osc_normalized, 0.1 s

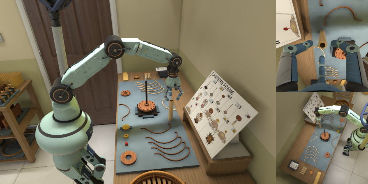R 621 79 208, 0 -1 -100, -87 49 0, 56, tips 0 -36 147, 31 18 147, -31 18 147. Base. Camera 377 -892 851, 2 86 -52, 100 -6 -5

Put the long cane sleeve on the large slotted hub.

[-0.004, 0.004, -0.054, 0.000, 0.000, 0.000, 0.21, 0.000, 0.000, 0.000, 0.000, 0.000, 0.000, 0.000, 0.000, 0.000, 0.000, 0.000, 0.000]
